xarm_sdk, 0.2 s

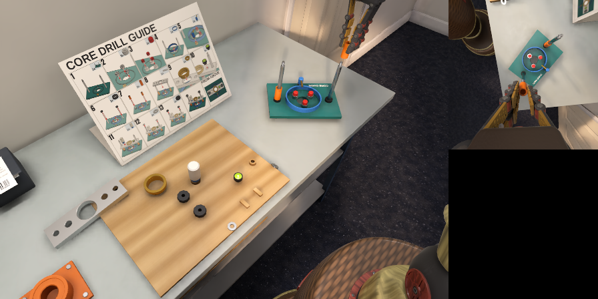R 480 -457 225, 0 1 -100, 100 -8 0, 18. Camera 170 294 700, 46 -42 -78, -69 -72 -1
arm.set_servo_cartesian([480.3, -456.5, 225.2, 180.0, -0.4, 85.6])
arm.set_gripper_position(116)

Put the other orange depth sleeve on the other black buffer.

arm.set_servo_cartesian([480.8, -454.4, 217.5, 179.8, -0.1, 85.5])
arm.set_gripper_position(57)
